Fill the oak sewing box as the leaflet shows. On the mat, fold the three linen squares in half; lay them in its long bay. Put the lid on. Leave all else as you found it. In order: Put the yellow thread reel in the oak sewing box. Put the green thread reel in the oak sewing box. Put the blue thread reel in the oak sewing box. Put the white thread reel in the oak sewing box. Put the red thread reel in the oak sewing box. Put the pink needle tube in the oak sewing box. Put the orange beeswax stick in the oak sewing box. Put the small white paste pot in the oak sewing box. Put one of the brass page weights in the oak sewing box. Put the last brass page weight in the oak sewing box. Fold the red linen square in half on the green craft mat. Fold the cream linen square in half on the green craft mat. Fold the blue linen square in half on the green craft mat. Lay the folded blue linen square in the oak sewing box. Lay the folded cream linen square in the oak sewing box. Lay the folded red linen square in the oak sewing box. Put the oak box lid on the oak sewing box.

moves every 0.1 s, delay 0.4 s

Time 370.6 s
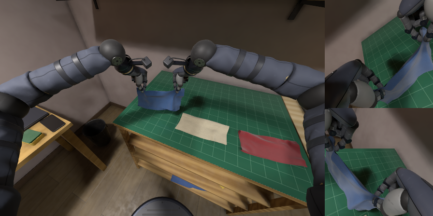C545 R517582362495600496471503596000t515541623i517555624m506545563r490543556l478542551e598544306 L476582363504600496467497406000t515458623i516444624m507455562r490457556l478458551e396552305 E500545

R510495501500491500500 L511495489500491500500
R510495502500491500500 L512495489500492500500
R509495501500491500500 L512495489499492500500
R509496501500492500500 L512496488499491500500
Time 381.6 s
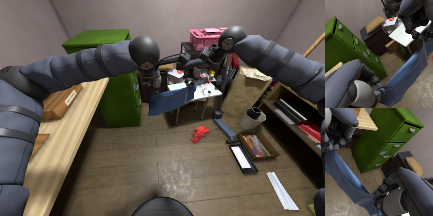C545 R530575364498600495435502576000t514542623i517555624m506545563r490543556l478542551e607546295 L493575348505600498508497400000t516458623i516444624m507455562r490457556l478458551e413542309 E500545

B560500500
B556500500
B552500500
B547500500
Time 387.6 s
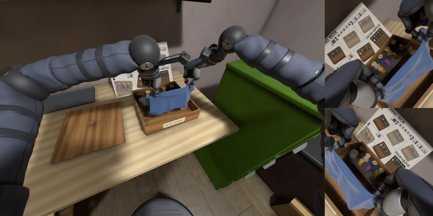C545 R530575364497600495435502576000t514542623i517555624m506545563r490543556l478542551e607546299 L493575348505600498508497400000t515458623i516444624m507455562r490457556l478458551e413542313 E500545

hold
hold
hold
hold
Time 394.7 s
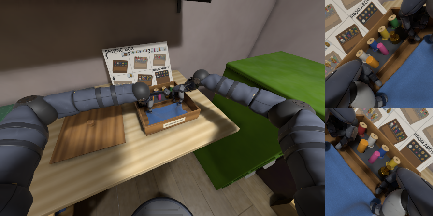C545 R521616381497600495436502577010t515529625i515565625m506543574r490540566l478539559e594565308 L483616365505600497506497400010t515471624i515436625m507457574r490460566l479461559e407563311 E500545

R505477488 L505477488
R506474485 L506475484
R506474484 L506475484
R506475485 L506475485
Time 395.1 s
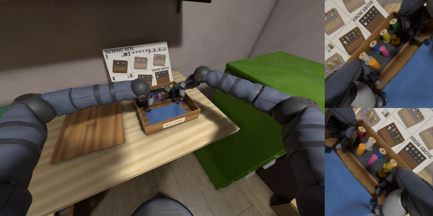C545 R522611380497600495436503577010t515529625i515565625m506543574r490540566l478539559e596562307 L483611364505600497506497400010t515471624i515436625m507457574r490460566l479461559e406560311 E500545

R506477486e506494497 L506477486e503485502
R504486491e507490496 L504485491
Re503492498
hold
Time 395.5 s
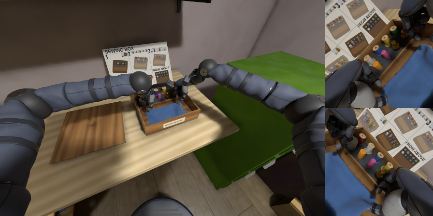C545 R524600374497600495436502577010t515529625i515565625m506543574r490540566l478539559e601557304 L486600358505600498506497400010t515471624i515436625m507457574r490460566l479461559e407556311 E500545

hold
hold
hold
R500499499 L501500499
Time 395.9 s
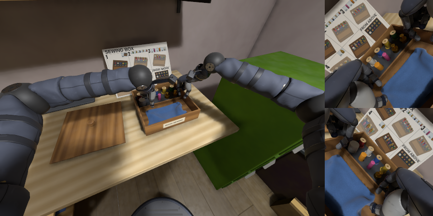C545 R525595371497600495436502577010t515529625i515565625m506543574r490540566l478539559e603554303 L487595355505600498506497400010t515471624i515436625m507457574r490460566l479461559e407553312 E500545

hold
hold
hold
R501504501502501496500 L500492495t500501500i500498500
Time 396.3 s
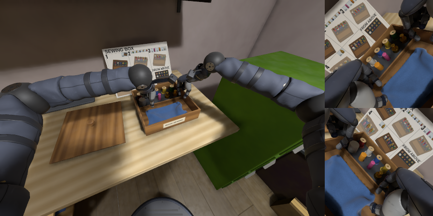C545 R525595370497600495436502577010t515529625i515565625m506543574r490540566l478539559e603554303 L487595355505600497506497400010t515471624i515436625m507457574r490460566l479461559e407553311 E500545

R502509502504502492500 L499484490t500503500i500497500
R501511503505502490500 L499480488
R501512503505502490500t500499499 L499481488t500503500i499497500
R501512503505501490500 L500482488i500497500e500488499
R502512503505501490500t500499500i500501500 L500481489t501503500i500496500e498485498
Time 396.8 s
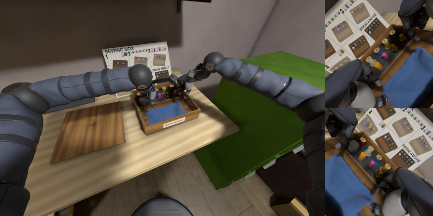C545 R526597371501600496437504577010t515529625i515565625m506543574r490540566l478539559e602554304 L487593353505600497506497400011t515472624i515435625m507457574r490460566l479461559e407551311 E500545

R502512503505502490500 L499481489t500503500e499487498
R501512503504502490500 L499481489t500504500i500497500
R501512503504502490500 L499481489
R502512504505502490500t500499500 L500483489
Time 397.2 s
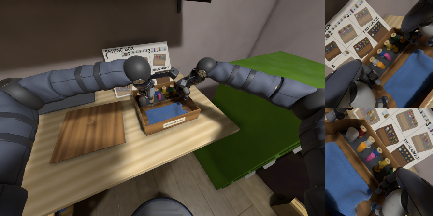C545 R527601372514599502439507579010t515529624i515565625m506543574r490540566l478539559e600553305 L487586349505600498506497400015t515475624i515432625m507457574r490460566l479461559e407548311 E500545

R502512503505502490500 L500489493
R502512503505501491500
R501514502
R500516501501500498500
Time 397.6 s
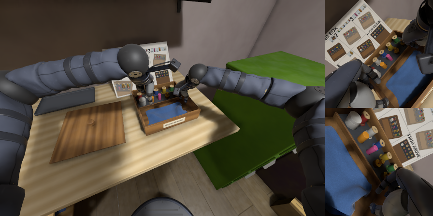C545 R528606374529595508443510581011t515528624i516565625m506543575r490540566l478539559e596553307 L487578344505600498506497400021t515478624i515428625m507457574r490460566l479461559e406543310 E500545

R500517500
R500516499
R500511500
R500507500
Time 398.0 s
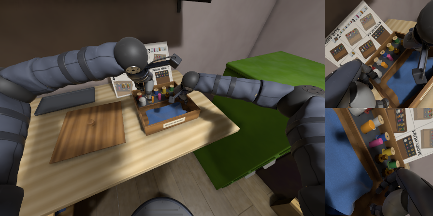C545 R529611375540591513446512583012t515527624i516565625m506544575r490540566l478539559e593555309 L487575343505600498506497400022t515479624i515428625m507457574r490460566l479461559e406542310 E500545

R500504500
R500504500
R500504500i499501500
R500504500
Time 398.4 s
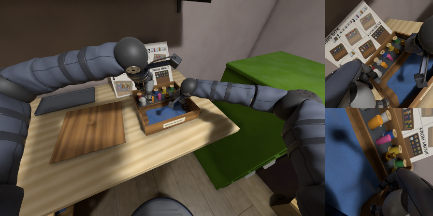C545 R529618375540590513446512583012t515527624i516565625m506544575r490540566l478539559e592558309 L487575343505600497506497400022t515479624i515428625m507457574r490460566l479461559e406542310 E500545

R500503502
R500502504
R500501505e495497503
R500500506
